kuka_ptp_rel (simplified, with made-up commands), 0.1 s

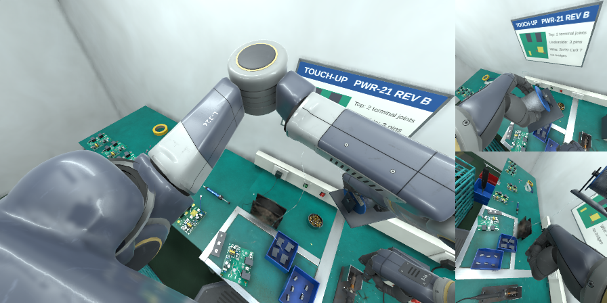R joints 87 28 -74 119 67 -101 -50, 345 -203 403, 1 4 -100, 38 92 4, 0, tips 21 44 80, 17 46 124, 6 43 74, -10 40 66, -22 39 60. L joints -12 109 -92 91 71 -110 148, 427 -98 594, 27 -23 -93, -71 -70 -4, 41, tips 14 -17 124, 23 -74 126, 6 -74 125, -10 -43 56, -22 -42 51. Torso joints 829. Base. Head 35 48. Camera 99 43 938, 55 38 -74, 57 -82 0

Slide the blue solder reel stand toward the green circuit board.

R: PTP_REL {A1 -0.08, A2 0.08, A3 0.08, A4 0.03, A5 0.08, A6 -0.01, A7 0.09}
L: PTP_REL {A1 -0.14, A2 -0.74, A3 -0.68, A4 -0.37, A5 -0.51, A6 0.22, A7 0.53}
L: GRIP(27.0)
